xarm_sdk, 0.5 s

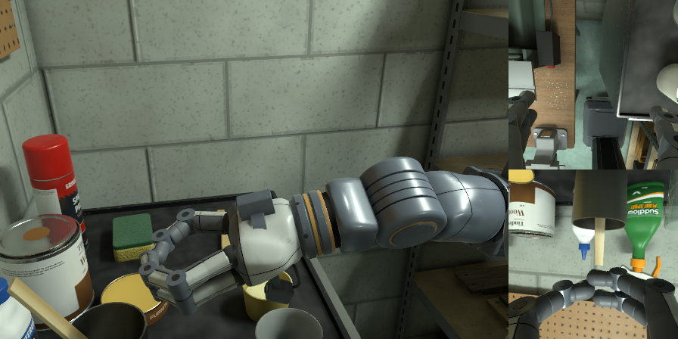R 835 -126 1143, 96 -13 -23, 11 99 -10, 0, tips 0 -7 127, 12 2 129, -12 7 129. L 684 170 1094, 0 0 -100, 0 -100 0, 126, tips 0 75 145, 12 -74 147, -12 -74 147. Camera 798 223 1396, -18 -89 -42, -98 20 -1
right.set_servo_cartesian([835.3, -126.0, 1142.6, -156.3, 75.6, -163.3])
right.set_gripper_position(0)
right.move_thumb(0.0, -7.3, 127.5)
right.move_index(11.5, 2.1, 129.4)
right.move_middle(-11.5, 6.9, 128.8)
left.set_servo_cartesian([683.9, 170.0, 1093.6, -179.9, 0.1, 0.0])
left.set_gripper_position(850)
left.move_thumb(0.0, 75.1, 145.4)
left.move_index(11.5, -74.1, 146.5)
left.move_middle(-11.5, -74.1, 146.5)

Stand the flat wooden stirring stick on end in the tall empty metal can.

right.set_servo_cartesian([793.4, -120.0, 1157.8, -156.3, 75.6, -163.2])
right.set_gripper_position(292)
right.move_thumb(0.0, -31.2, 131.1)
right.move_index(11.5, 29.7, 130.9)
right.move_middle(-11.5, 29.7, 131.0)
left.set_servo_cartesian([683.8, 169.9, 1093.7, -179.9, 0.1, 0.0])
